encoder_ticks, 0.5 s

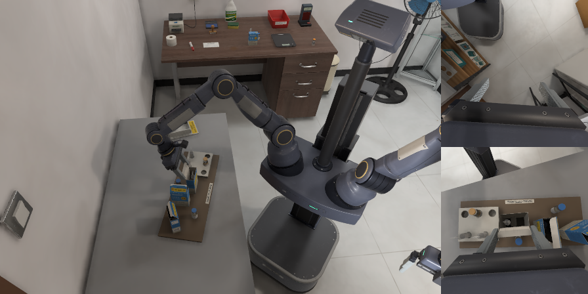R joints 37 31 2 75 -6 84 27, 399 -453 950, -20 36 -91, 86 51 1, 69. L joints 21 4 0 90 -19 79 -18, 376 421 1088, 0 0 -100, 0 100 0, 110. Torso joints 508. Base. Camera 936 130 1930, -55 -40 -73, -59 81 0
2475,2401,2071,2902,1975,3007,2356,69,2285,2098,2047,3072,1832,2945,1840,110,508,0,0,2048

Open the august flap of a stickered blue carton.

2490,2446,2073,2841,1999,3080,2342,64,2285,2098,2047,3072,1831,2945,1840,110,508,0,0,2048
